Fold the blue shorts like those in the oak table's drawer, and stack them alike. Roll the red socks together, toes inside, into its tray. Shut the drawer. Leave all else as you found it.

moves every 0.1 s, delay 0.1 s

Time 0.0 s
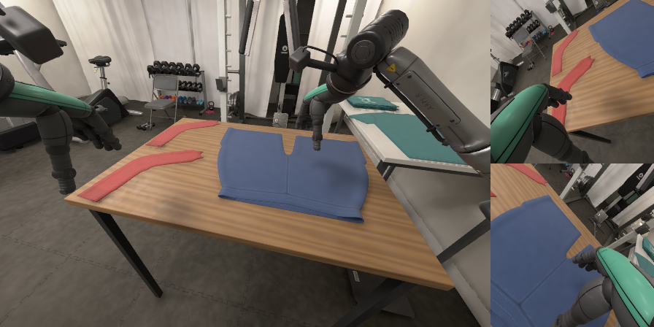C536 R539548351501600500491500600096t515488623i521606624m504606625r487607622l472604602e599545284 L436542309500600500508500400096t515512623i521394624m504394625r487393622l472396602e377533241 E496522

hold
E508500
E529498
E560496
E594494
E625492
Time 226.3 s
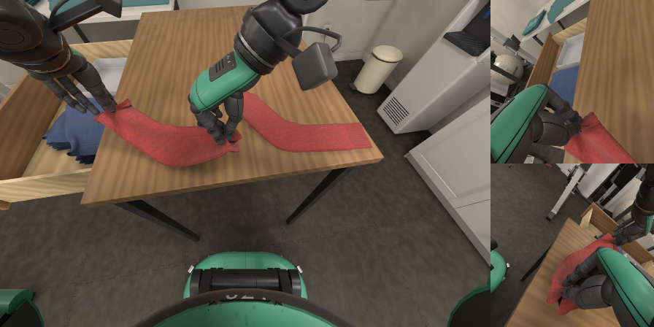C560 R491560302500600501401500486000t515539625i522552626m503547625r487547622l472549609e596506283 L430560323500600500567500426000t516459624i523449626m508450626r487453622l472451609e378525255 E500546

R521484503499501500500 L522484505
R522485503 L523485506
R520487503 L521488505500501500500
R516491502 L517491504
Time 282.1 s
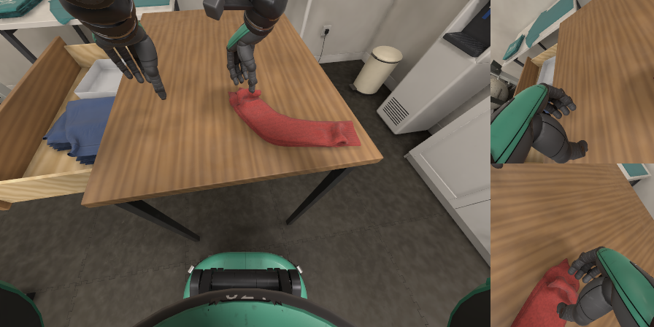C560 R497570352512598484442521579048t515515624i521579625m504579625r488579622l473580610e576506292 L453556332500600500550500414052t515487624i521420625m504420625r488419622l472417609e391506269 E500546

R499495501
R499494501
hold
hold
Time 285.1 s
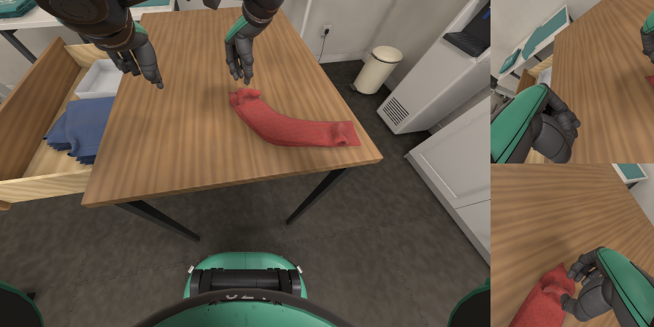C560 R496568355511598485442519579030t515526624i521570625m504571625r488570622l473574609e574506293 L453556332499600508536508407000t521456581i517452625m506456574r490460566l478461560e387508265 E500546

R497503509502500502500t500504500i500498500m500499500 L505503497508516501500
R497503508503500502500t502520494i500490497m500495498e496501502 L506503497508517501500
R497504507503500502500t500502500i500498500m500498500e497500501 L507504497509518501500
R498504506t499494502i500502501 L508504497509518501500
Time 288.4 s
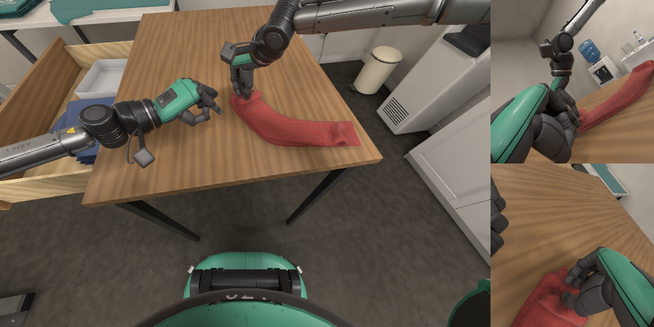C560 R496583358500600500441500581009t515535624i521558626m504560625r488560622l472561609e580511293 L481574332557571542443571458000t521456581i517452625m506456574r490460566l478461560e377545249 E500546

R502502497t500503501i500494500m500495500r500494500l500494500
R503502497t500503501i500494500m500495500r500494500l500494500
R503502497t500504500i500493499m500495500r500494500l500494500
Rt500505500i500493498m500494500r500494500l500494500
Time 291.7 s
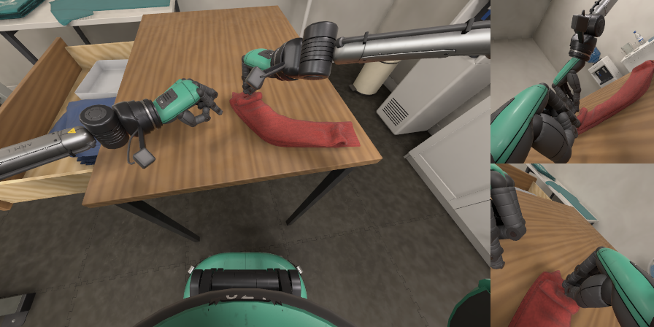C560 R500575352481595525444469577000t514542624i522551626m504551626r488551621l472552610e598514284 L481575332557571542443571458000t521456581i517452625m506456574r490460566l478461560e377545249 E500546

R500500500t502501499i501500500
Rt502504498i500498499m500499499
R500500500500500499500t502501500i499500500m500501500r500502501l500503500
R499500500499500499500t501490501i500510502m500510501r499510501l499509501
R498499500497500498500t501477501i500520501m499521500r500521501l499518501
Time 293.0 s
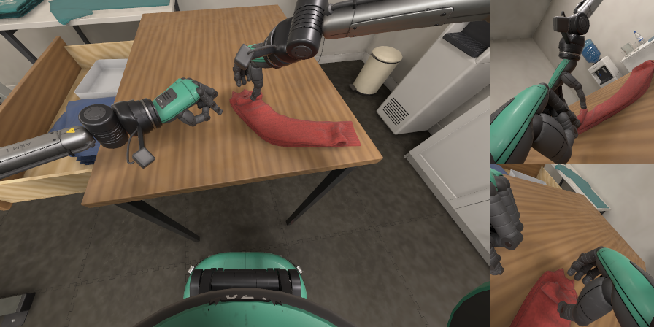C560 R499575352492599511442487580045t515517624i521577626m504576626r487576622l473578609e589506287 L481574332557571542443571458000t521456581i517452625m506456574r490460566l478461560e377545249 E500546

R497499502494499496500
R498501501494500496500
R497504501494500496500
R498506502495500496500
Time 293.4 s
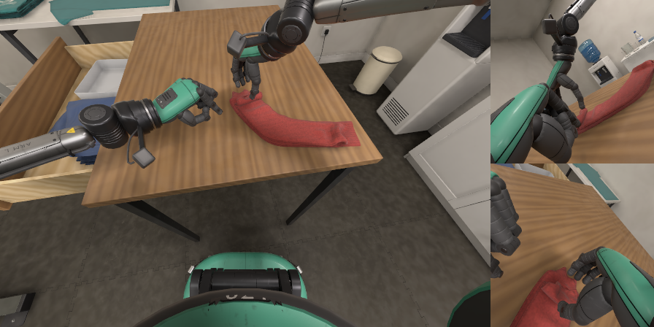C560 R498576353499600501441498581044t515518624i521577626m504576626r487576622l473579609e584505289 L481575332557571542443571458000t521456581i517452625m506456574r490460566l478461560e377545249 E500546

R498508502495500496500
R499510501496500497500
R500512500e493502504
R501513500
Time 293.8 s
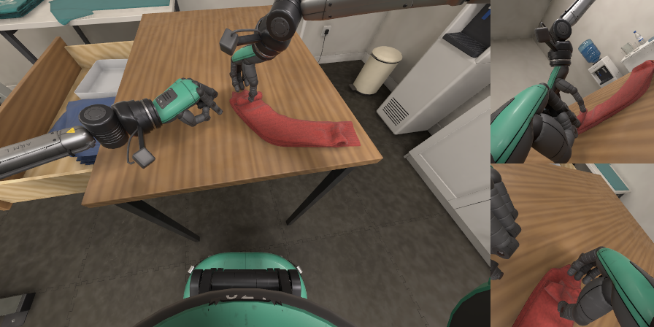C560 R498579353503600496441505581044t515518624i521577626m504576626r487576622l473579609e581507291 L481575332557571542443571458000t521456581i517452625m506456574r490460566l478461560e377545249 E500546

R500512499
R499508499
hold
hold
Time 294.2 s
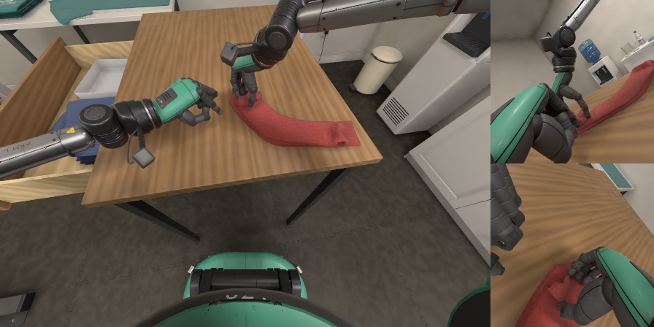C560 R498583353503600496441505581043t515517624i521576626m504576625r487576622l473579609e580507291 L481574332557571542443571458000t521456581i517452625m506456574r490460566l478461560e377545249 E500546

hold
Rm500501500
hold
R501501499t500505501i500494500m500495500r500495500l500495500
R502502498
R502502498t500505500i500494500m500495500r500495500l500495500
R502502497t500506500i500494500m500495500r500495500l500495500
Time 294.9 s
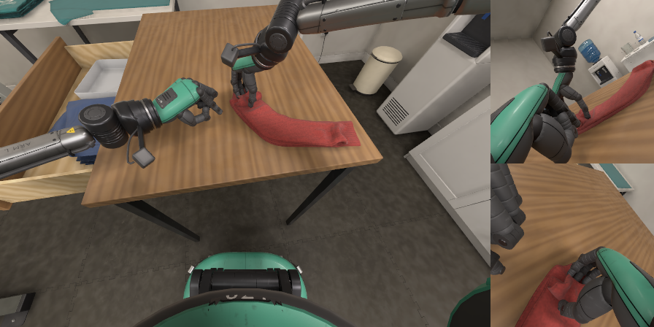C560 R498583353502600496441504581036t515521625i521572626m504572625r487572622l473574609e581507291 L481574332557571542443571458000t521456581i517452625m506456574r490460566l478461560e377545249 E500546

R503502497t500506500i500494500m500495500r500495500l500495500
R503502497i500493500m500495500r500495500l500495500
R503502497t500506500i500493500m500495500r500495500l500495500
R502502497t500506499i500493499m500495500r500495500l500495500
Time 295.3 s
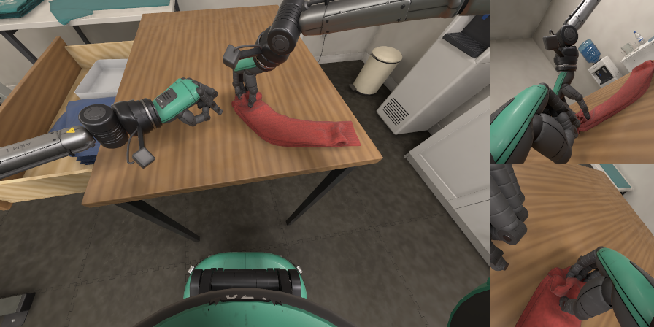C560 R499583352502600496441505581023t515527625i521564626m504565625r487565622l473567609e582507291 L481574332557571542443571458000t521456581i517452625m506456574r490460566l478461560e377545249 E500546

R503502497t500506499i500493499m500495500r500495500l500495500
R503502498t500506500i500494500m500495500r500495500l500495500
R503502498m500495500r500495500l500495500
R502502498t500505500i500495500m500495500r500495500l500495500
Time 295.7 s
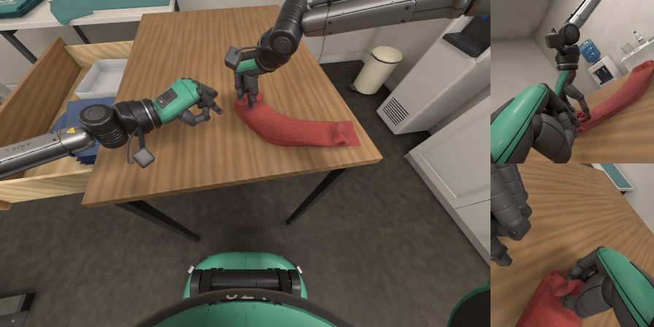C560 R500583351502600496441505581011t515532625i521557626m504559625r487559622l473561609e583507290 L481574332557571542443571458000t521456581i517452625m506456574r490460566l478461560e377545249 E500546

R503502497t500507499i500493499m500495500r500494500l500495500
R503502497t500507499i500493499m500495500r500494500l500495500
R503502497i500493499m500494500r500494500l500495500
R503502497t500501499i500497499m500493499r500494500l500495500
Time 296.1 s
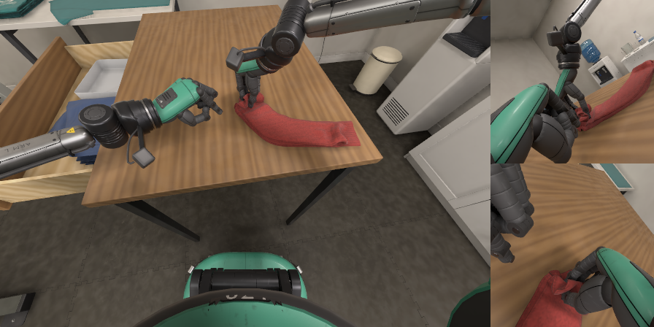C560 R500583350503600496441505581005t515535625i522555627m504556626r487553622l473556609e584506290 L481574332557571542443571458000t521456581i517452625m506456574r490460566l478461560e377545249 E500546

Rm500493499r500494499l500495500
Rt500505499i499495499m500497499l500496500
R501502499t501523493i499488495m500495496
Rt504538484i498481491m501491494
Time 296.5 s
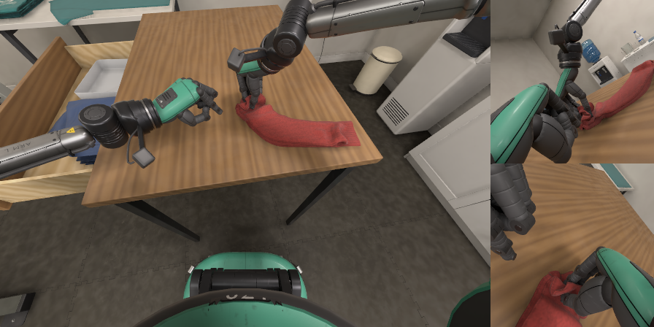C560 R501583349503600496441505581004t515533625i522552626m504552626r487548622l473550609e584506290 L481574332557571542443571458000t521456581i517452625m506456574r490460566l478461560e377545249 E500546

Rt506546475i497474487m501487493
Ri496474487m501487493
hold
Rt506545475i497472486m504486493
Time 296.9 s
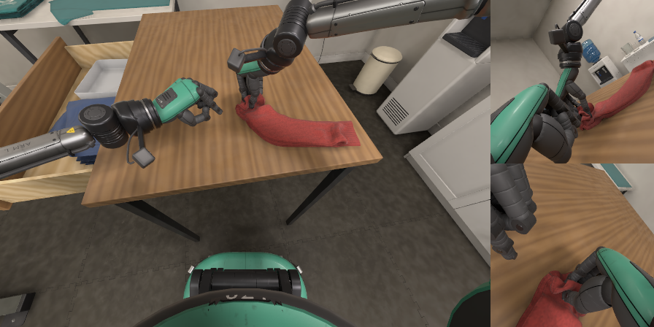C560 R501583349503600496441505581002t515535625i521552626m501552626r487548622l473549609e584506290 L481574332557571542443571458000t521456581i517452625m506456574r490460566l478461560e377545249 E500546

hold
hold
Rt506545475m501485492
hold
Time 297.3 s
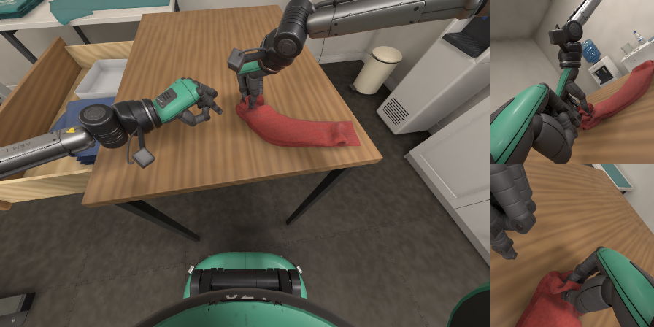C560 R501583349503600496441505581002t516535625i522552626m504553626r487548622l473549609e584506290 L481574332557571542443571458000t521456581i517452625m506456574r490460566l478461560e377545249 E500546

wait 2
R501500500502500501500
R501498499504500503500
R502496499507500505500
R502493498509500506500
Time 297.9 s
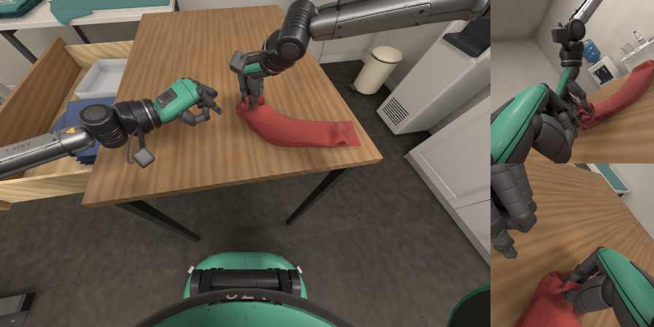C560 R501582349499600501441499581002t516536625i522552626m504553627r487548622l473549609e587506288 L481574332557571542443571458000t521456581i517452625m506456574r490460566l478461560e377545249 E500546

R502492497510500507500
R502492497510500507500
R503493496510500507500
R503493496510500507500
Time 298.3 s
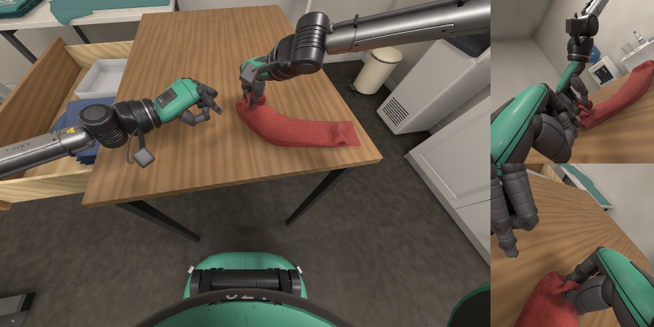C560 R502579348489598515442482579002t516536625i522552626m504553627r487548622l473549609e594508285 L481574332557571542443571458000t521456581i517452625m506456574r490460566l478461560e377545249 E500546

R504494495510500507500
R504494495510500507500
R504496495508500506500
R503497496506500504500
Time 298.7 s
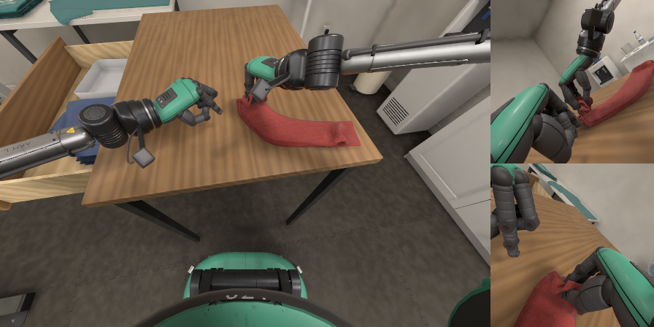C560 R503576346479594528445465576002t516536625i522552626m504553627r487548622l473549609e601515281 L481574332557571542443571458000t521456581i517452625m506456574r490460566l478461560e377545249 E500546

R501498498
R500499499502500501500
hold
R500500500500500500500
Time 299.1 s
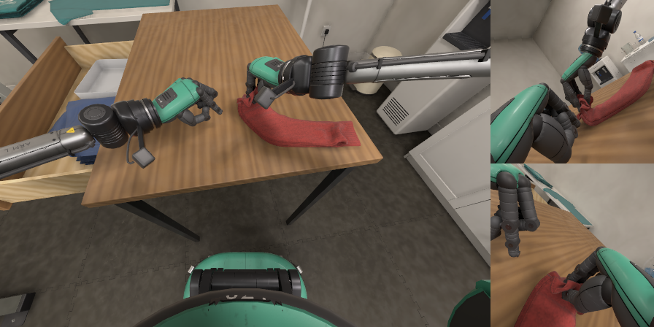C560 R503576346478593531445462575002t516536625i522552626m504553627r487548622l473549609e603517280 L481574332557571542443571458000t521456581i517452625m506456574r490460566l478461560e377545249 E500546

hold
hold
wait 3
R501499499502500501500
R502499498503500502500
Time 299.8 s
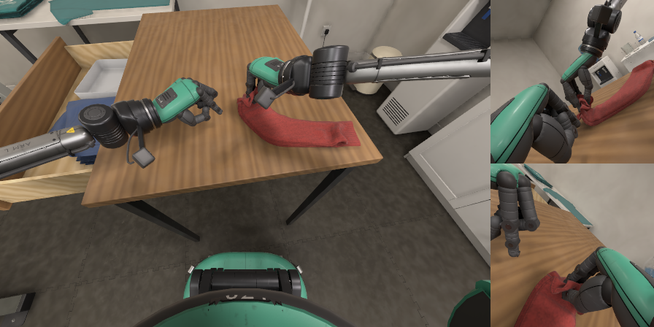C560 R503576346478593530445462575002t516536625i522552626m504553627r487548622l473549609e603517280 L481574332557571542443571458000t521456581i517452625m506456574r490460566l478461560e377545249 E500546

R503500496505500504500
R504500495507500505500
R505501494508500506500
R505500494508500506500
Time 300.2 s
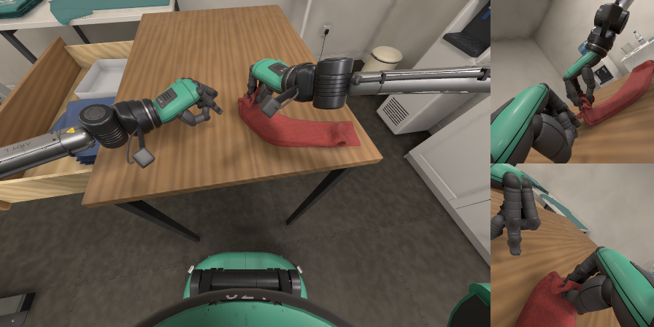C560 R504575345473589538448454571001t516536625i522553626m504553627r487548622l473549609e608524277 L481574332557571542443571458000t521456581i517452625m506456574r490460566l478461560e377545249 E500546

R504501494509500506500
R504501493509500506500
R505502493508500506500
R505502493508500506500
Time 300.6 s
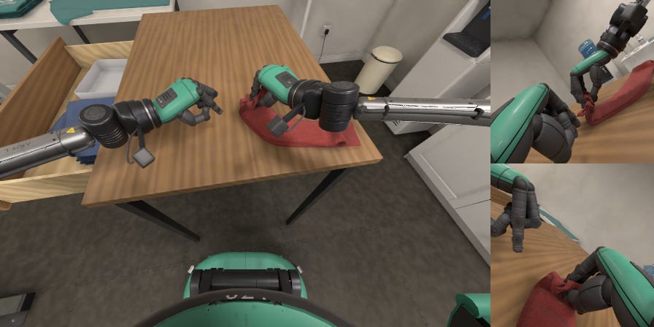C560 R505575343465581548452441565001t516537625i522553626m504554627r487547622l473549609e612532272 L481574332557571542443571458000t521456581i517452625m506456574r490460566l478461560e377545249 E500546

R505504493509500506500e508517488
R505507492509500506500e507518488
R506509493508500505500e505519488
R505509493508500505500
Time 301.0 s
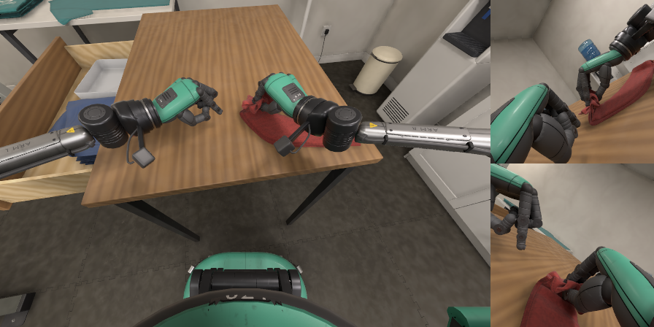C560 R507577340459572556458430558001t516537625i522553626m504554627r487547622l473549609e615540267 L481574332557571542443571458000t521456581i517452625m506456574r490460566l478461560e377545249 E500546

R504507495507500504500
R503506495505500503500
hold
R500501499501500501500
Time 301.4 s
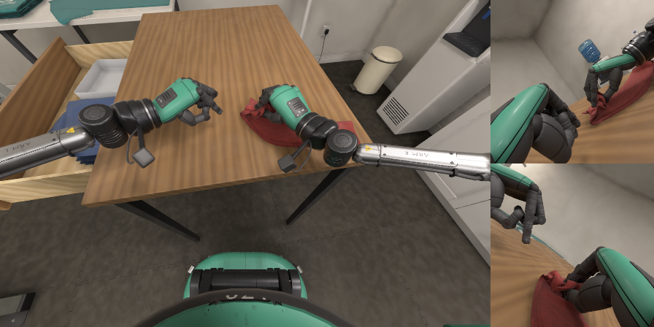C560 R509579338455565562462424552001t516537625i522553626m504554627r487547622l473549609e616544264 L481574332557571542443571458000t521456581i517452625m506456574r490460566l478461560e377545249 E500546

hold
R500500500
hold
Rt505539479i497475488m501487492r500502500l499501500
R500498499t502520491i499491496m501498496r500509501l499506500
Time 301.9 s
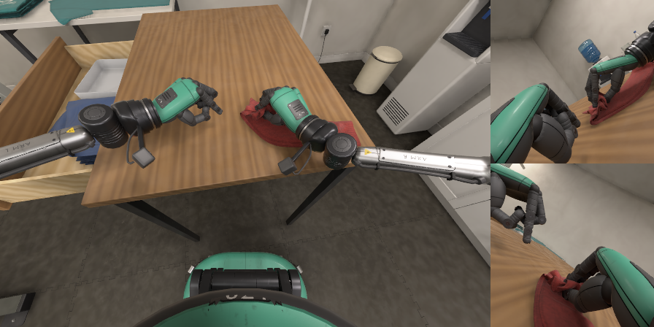C560 R509579338455564562462423552001t516537625i522553627m504554627r487547622l473549609e616545264 L481574332557571542443571458000t521456581i517452625m506456574r490460566l478461560e377545249 E500546

R501498499t500496499i499509499m501513500r500516501l499517501
R501497499t500486500i499515499m501513499r500518500l500519500
R501497499t499483501i499516498m500513498r501512499l500513500
R500497499i500510499m500506499r501508499l501508499
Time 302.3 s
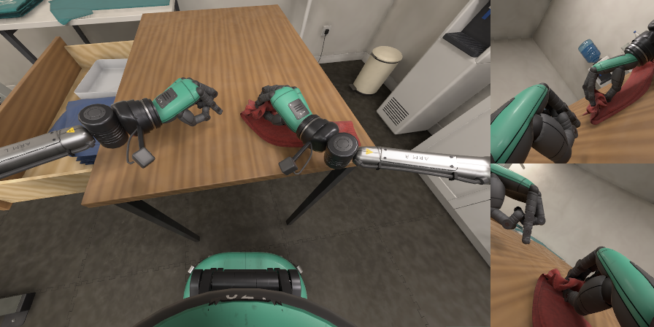C560 R509579338455564562462423552019t515531624i521564626m504566626r487565622l472567610e616544264 L481574332557571542443571458000t521456581i517452625m506456574r490460566l478461560e377545249 E500546

R500497499t500495501i500503500
R501498499t500498500i500499500r500502500
R501498499m500499500
R501498499i500499500
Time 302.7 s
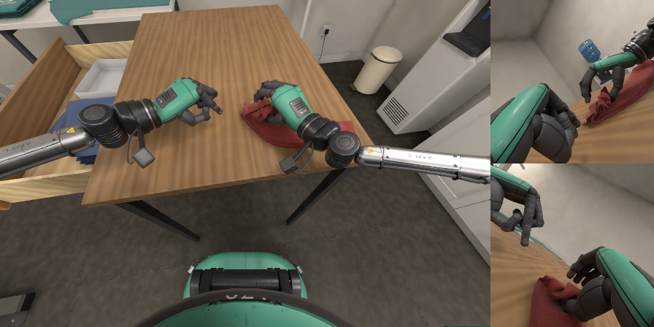C560 R509578338455564562462423552031t515524624i521570625m504570626r488570621l473572609e617544263 L481574332557571542443571458000t521456581i517452625m506456574r490460566l478461560e377545249 E500546

R500497498
R501497498t500500501
Rt500501500
hold
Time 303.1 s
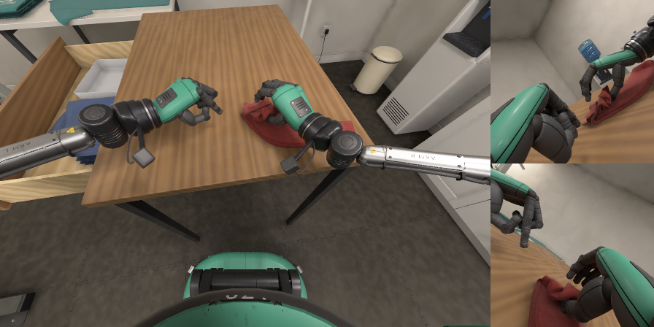C560 R509577337455564562462423552031t515523625i521569625m504569625r488570621l473572609e617543263 L481574332557571542443571458000t521456581i517452625m506456574r490460566l478461560e377545249 E500546

R500499499
hold
hold
hold
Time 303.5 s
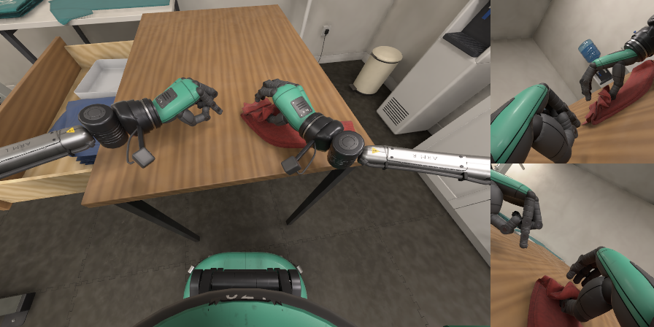C560 R510576337455564562462423552030t515524624i521569625m504569625r488570621l473572609e617543263 L481574332557571542443571458000t521456581i517452625m506456574r490460566l478461560e377545249 E500546

R502500498499500499500
R504500495497500498500
R506499491495500497500
R507498490494500496500
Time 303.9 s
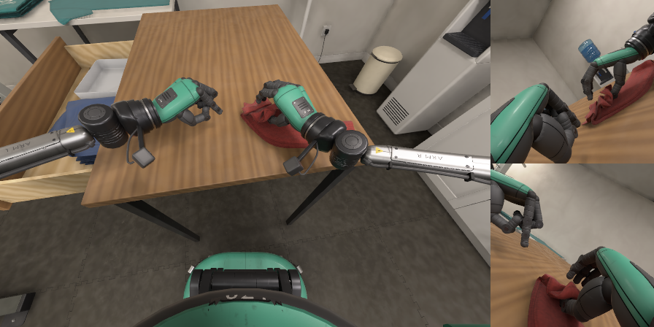C560 R511577335457568559460427555030t515524624i521569625m504569625r488570621l473572609e619541261 L481574332557571542443571458000t521456581i517452625m506456574r490460566l478461560e377545249 E500546

R508497489493500495500
R508497489491500494500
R507494489490500493500
R506492491490500493500
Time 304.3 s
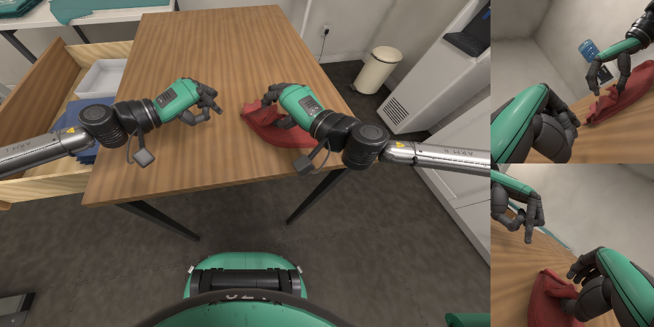C560 R514576331463577552455436562030t515524624i521569625m504569625r488570621l473572609e621536258 L481574332557571542443571458000t521456581i517452625m506456574r490460566l478461560e377545249 E500546

R503491495490500493500
R500491498489500493500e498479507
R498489500489500493500e495475511
R498487502489500493500
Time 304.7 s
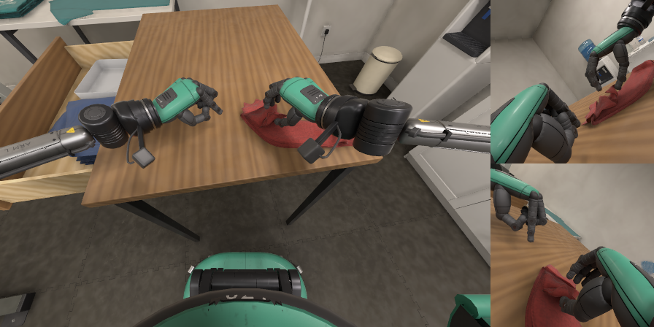C560 R515572329472588539448452571030t515524624i521569625m504569625r488570621l473572609e620527260 L481574332557571542443571458000t521456581i517452625m506456574r490460566l478461560e377545249 E500546

R498487502489500493500
R497487503489500493500
R497488503490500493500
R496489503490500493500
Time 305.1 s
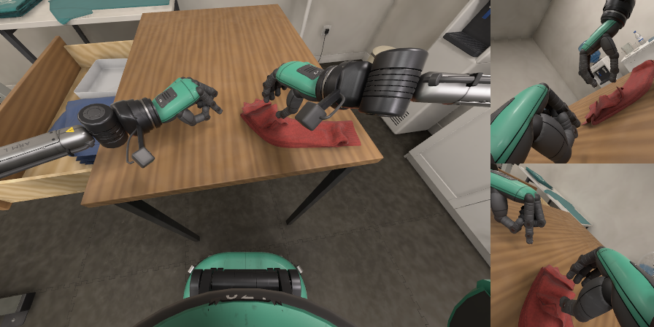C560 R515568330481594527444467576030t515524624i521569625m504569625r488570621l473572609e617518265 L481574332557571542443571458000t521456581i517452625m506456574r490460566l478461560e377545249 E500546

R497492503489500493500
R496495504489500493500
R496498505490500493500
R495499506490500493500e482483515
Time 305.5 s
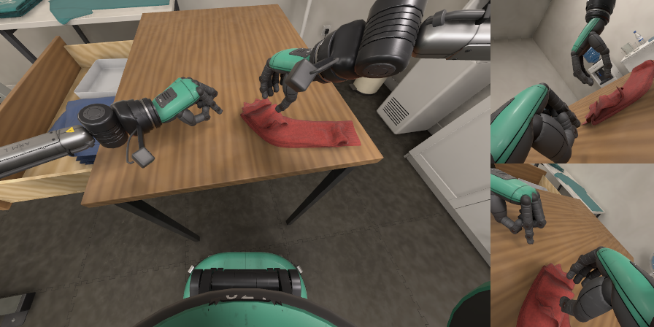C560 R514566331491599513442484580030t515524624i521569625m504569625r488570621l473572609e611512271 L481574332557571542443571458000t521456581i517452625m506456574r490460566l478461560e377545249 E500546

R495499507490500493500
R494499507490500493500
R493499508490500493500
R493499509490500493500
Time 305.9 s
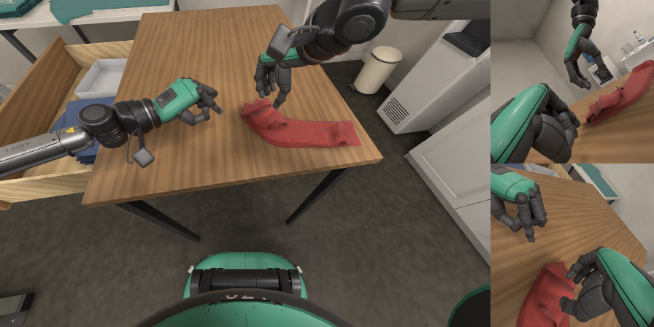C560 R512566334502600497441504581030t515524624i521569625m504569625r488570621l473572609e603506277 L481574332557571542443571458000t521456581i517452625m506456574r490460566l478461560e377545249 E500546

R493499510490500493500
R493499510491500494500
R493499509492500495500
R494500507493500495500
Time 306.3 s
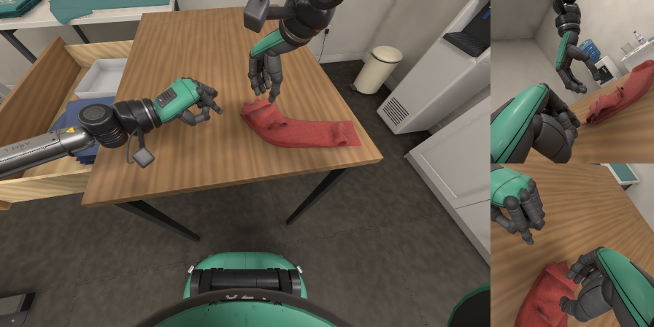C560 R510566337510599486442517580030t515524624i521569625m504569625r488570621l473572609e594505283 L481574332557571542443571458000t521456581i517452625m506456574r490460566l478461560e377545249 E500546

R496500506495500496500
R497500504497500497500
R498499502498500499500
hold
